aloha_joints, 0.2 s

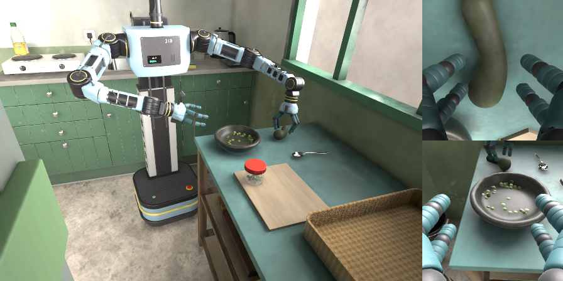R joints 61 38 -84 96 134 -27 16, 473 67 156, 8 94 -32, 100 -8 0, 88, tips 19 -52 132, 19 52 131, -19 53 131, -19 -52 131. L joints 61 56 -66 49 89 -75 -159, 543 491 47, 11 -16 -98, 84 54 0, 56, tips 19 36 131, 19 -36 131, -19 -36 131, -19 36 131. Torso joints 691. Base. Camera 1442 -325 633, -79 36 -50, 41 91 2
[1.071, 0.984, -1.157, 0.861, 1.556, -1.310, -2.778, 0.50, 0.019, 0.036, 0.131, 0.019, -0.036, 0.131, -0.019, -0.036, 0.131, -0.019, 0.036, 0.131, 1.071, 0.667, -1.472, 1.677, 2.336, -0.472, 0.273, 0.78, 0.019, -0.052, 0.132, 0.019, 0.052, 0.131, -0.019, 0.053, 0.131, -0.019, -0.052, 0.131, 0.691, 0.000, 0.000, 0.000]

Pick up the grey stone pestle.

[1.035, 0.954, -1.152, 0.813, 1.562, -1.265, -2.809, 0.43, 0.019, 0.031, 0.131, 0.019, -0.031, 0.131, -0.019, -0.032, 0.131, -0.019, 0.031, 0.131, 1.071, 0.667, -1.471, 1.676, 2.336, -0.472, 0.272, 0.78, 0.019, -0.051, 0.132, 0.019, 0.052, 0.131, -0.019, 0.053, 0.131, -0.019, -0.052, 0.131, 0.691, 0.000, 0.000, 0.000]
